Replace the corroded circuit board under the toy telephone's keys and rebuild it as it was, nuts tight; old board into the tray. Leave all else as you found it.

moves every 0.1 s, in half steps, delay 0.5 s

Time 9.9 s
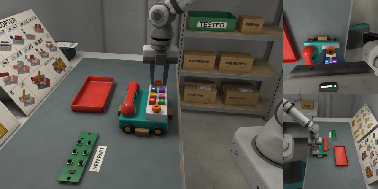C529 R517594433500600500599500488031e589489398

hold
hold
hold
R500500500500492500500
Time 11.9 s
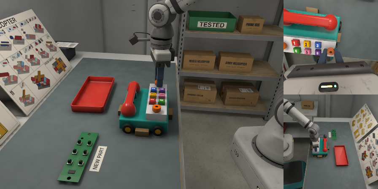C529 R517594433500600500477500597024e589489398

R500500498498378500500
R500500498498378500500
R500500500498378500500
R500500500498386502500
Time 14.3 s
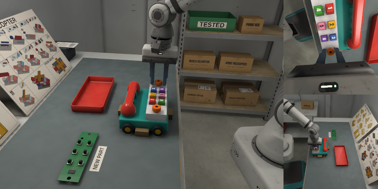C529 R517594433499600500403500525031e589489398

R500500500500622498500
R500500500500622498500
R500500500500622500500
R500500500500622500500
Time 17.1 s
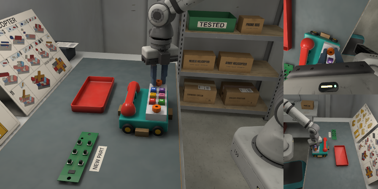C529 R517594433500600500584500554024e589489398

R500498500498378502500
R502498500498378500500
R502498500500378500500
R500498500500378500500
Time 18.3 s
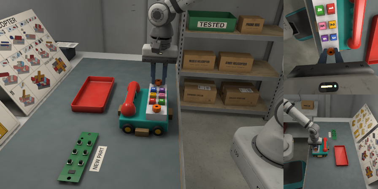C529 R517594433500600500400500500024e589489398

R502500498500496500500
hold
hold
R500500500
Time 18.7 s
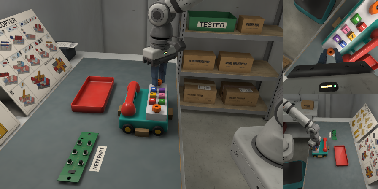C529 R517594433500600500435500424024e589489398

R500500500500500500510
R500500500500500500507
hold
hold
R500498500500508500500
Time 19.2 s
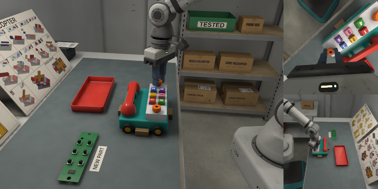C529 R517594433500600500436500423024e589489398

R500498500500550500500
R500500500500594500500
R500500500500616500500
R500500500500622500500
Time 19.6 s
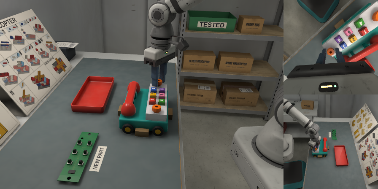C529 R517594433500600500436500423031e589489398

R500500500500622498500
R500500500500622498500
R500500502502622500500
R500498500502622500500
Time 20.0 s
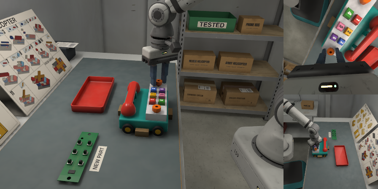C529 R517594433500600500405500469031e589489398

R500498500500622500500
R500500500500622498500
R500500500500622498500
R500500500500622500500
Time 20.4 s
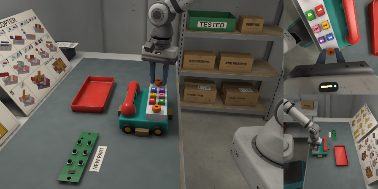C529 R517594433500600500411500545031e589489398

R500500500500622500500
R502500500500622500500
R500500500500622500500
R500500500500622500500
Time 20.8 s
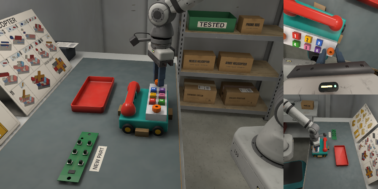C529 R517594433500600500479500598031e589489398

R500500500500622498500
R500500500500622498500
R500500500500622500500
R500498500502622500500
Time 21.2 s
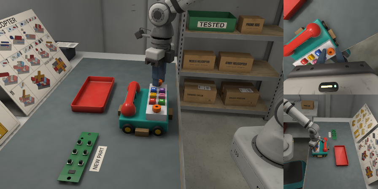C529 R517594433500600500572500570031e589489398

R500498500500622500500
R500500500500614500500
R500500500500572500500
R500500500500528500500
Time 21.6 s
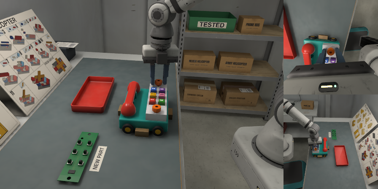C529 R517594433500600500600500499031e589489398

hold
hold
R500500500500498500488
hold
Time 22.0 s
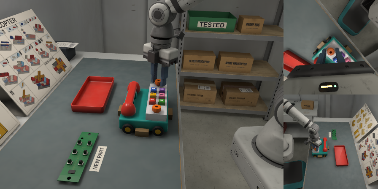C529 R517594433500600500567500425031e589489398

hold
hold
hold
hold
R500498500500492500492
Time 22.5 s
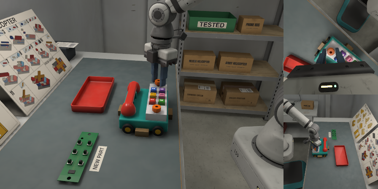C529 R517594433499600500563500422031e589489398

R500498500500452500500
R500498500500406500500
R500498500500382500500
R500498500500378500500
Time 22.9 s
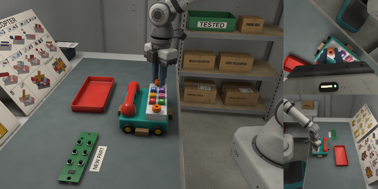C529 R517594433499600500563500422024e589489398

R500498500500378500500
R500498500500378500500
R500498500498378500500
R500498500498378500500
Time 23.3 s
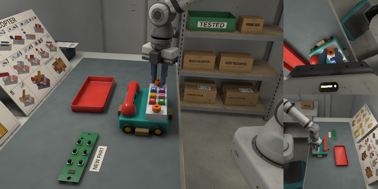C529 R517594433500600500591500458024e589489398

R502498500498378502500
R502498500498378502500
R500498500498378500500
R500498500500378500500
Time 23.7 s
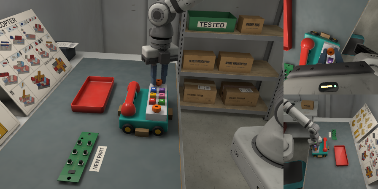C529 R517594433500600500590500544024e589489398

R500498498498378502500
R502498498498378502500
R500498500498378500500
R500498500498378500500
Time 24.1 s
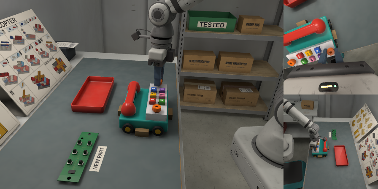C529 R517593433500600500522500598024e589489398

R500498500498378500500
R500500500498378500500
R500498500498378500500
R500498500498378500500
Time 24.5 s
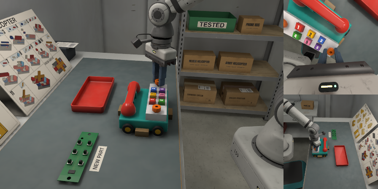C529 R517593433500600500438500578024e589489398

R500500500498378500500
R500500500500386502500
R500496500500426502500
R500490500
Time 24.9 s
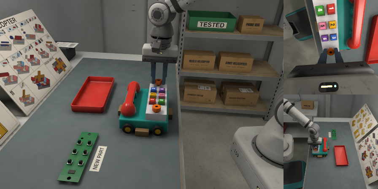C529 R517593433500600500400500500024e589489398

R500488500500496500500
R500488500
R502492500
hold
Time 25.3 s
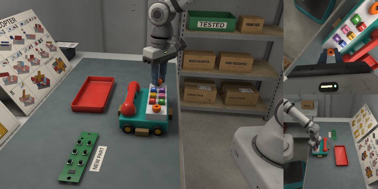C529 R517593433500600500435500424024e589489398

R500498500
hold
hold
hold
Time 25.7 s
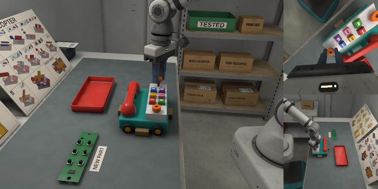C529 R517591433500600500436500423024e590489398

R499500514500522500500
R498500532500550500500
R495498552500580500500
R494498565500600498500
R496502566500612498500
R496510562502616498500
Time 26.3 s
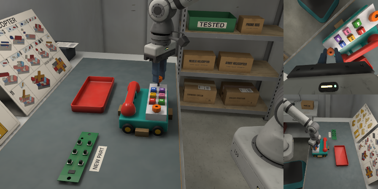C529 R517590433500600500435500424024e590489398

R497522552502616500500
R497538540502616500500
R500558524502616500500
R501570512502610498500
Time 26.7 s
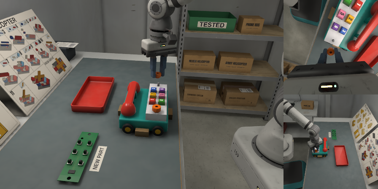C529 R516590445500600499403500476024e586490403

R500564504500588500500
R500550502500564500500
R500538500500534500500
R500530498
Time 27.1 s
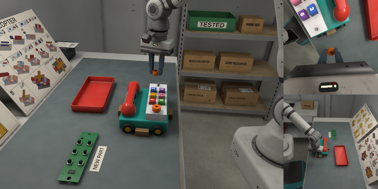C529 R515595454500600500413500548024e582492408

R500516498
R502504500500500500500
hold
R500500500
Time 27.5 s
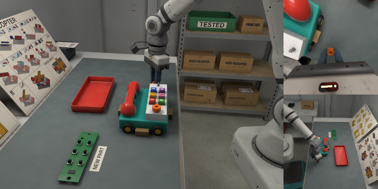C529 R515608456500600500460500592024e576495412

R500500500500500500512
hold
hold
hold
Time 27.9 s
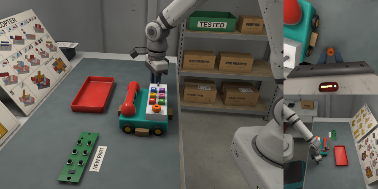C529 R515612456500600500465500594024e574496414

R500498500500502500500
R500482500500518500500
R500460500500536500500
R500436500500556500500
R498420498500574500500
